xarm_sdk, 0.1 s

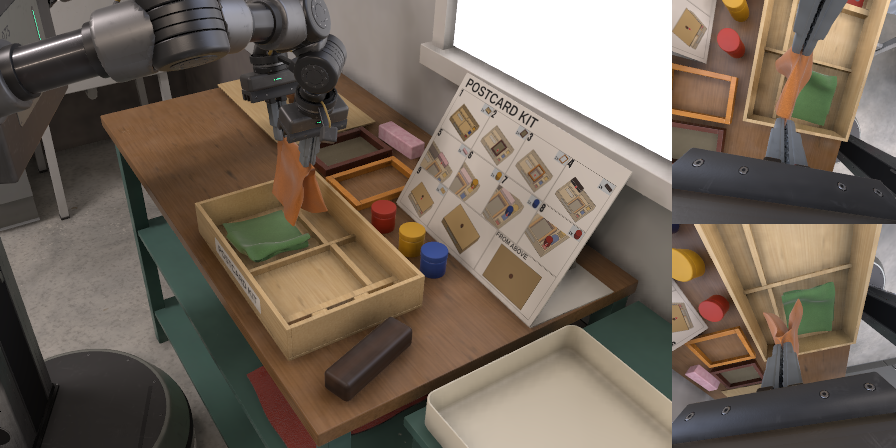R 592 -51 190, -11 23 -97, -90 -43 0, 2. L 546 46 190, 11 -23 -97, -90 -43 0, 2. Base. Camera 562 -1151 842, 6 81 -59, 100 -8 0
right.set_servo_cartesian([592.0, -51.3, 190.1, 179.8, 15.1, -64.8])
right.set_gripper_position(14)
left.set_servo_cartesian([546.2, 46.1, 190.1, 179.9, -14.9, -64.7])
left.set_gripper_position(18)
base.move(0.0, 0.0, 0.0)

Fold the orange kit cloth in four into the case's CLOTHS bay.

right.set_servo_cartesian([597.2, -48.7, 155.9, 181.7, 15.2, -64.3])
right.set_gripper_position(0)
left.set_servo_cartesian([551.3, 48.7, 156.8, 181.7, -14.8, -65.2])
left.set_gripper_position(43)
base.move(0.1, 0.0, 0.0)
